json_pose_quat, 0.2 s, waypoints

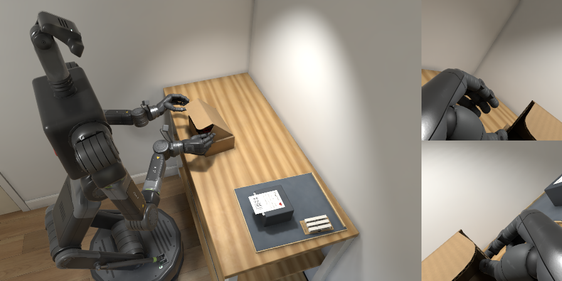R 465 -69 126, 95 29 -13, 31 -92 25, 0, tips 16 39 125, 16 54 126, 6 45 63, -10 43 55, -22 41 51. L 452 160 138, 82 -53 -19, -57 -78 -27, 31, tips 15 -24 124, 21 -70 126, 4 -70 125, -12 -70 122, -27 -72 109. Base. Camera 22 -883 1048, 33 61 -72, 87 -49 -1
{"right": {"position": [0.465, -0.069, 0.126], "rotation": [0.014, -0.724, -0.204, -0.659], "gripper": 0.000, "thumb": [0.016, 0.039, 0.125], "index": [0.016, 0.054, 0.126], "middle": [0.006, 0.045, 0.063], "ring": [-0.010, 0.043, 0.055], "little": [-0.022, 0.041, 0.051]}, "left": {"position": [0.452, 0.160, 0.138], "rotation": [0.095, 0.703, -0.319, 0.628], "gripper": 0.031, "thumb": [0.015, -0.024, 0.124], "index": [0.021, -0.070, 0.126], "middle": [0.004, -0.070, 0.125], "ring": [-0.012, -0.070, 0.122], "little": [-0.027, -0.072, 0.109]}, "base": [0.000, 0.000, 0.000]}

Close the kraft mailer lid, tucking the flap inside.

{"right": {"position": [0.465, -0.068, 0.123], "rotation": [0.015, -0.727, -0.207, -0.654], "thumb": [0.015, 0.055, 0.120], "index": [0.019, 0.038, 0.120], "ring": [-0.010, 0.044, 0.055]}, "left": {"position": [0.455, 0.181, 0.164], "rotation": [0.089, 0.724, -0.393, 0.560], "gripper": 0.056, "thumb": [0.015, -0.010, 0.124], "index": [0.021, -0.084, 0.126], "middle": [0.004, -0.084, 0.125], "ring": [-0.012, -0.083, 0.122], "little": [-0.027, -0.083, 0.109]}}
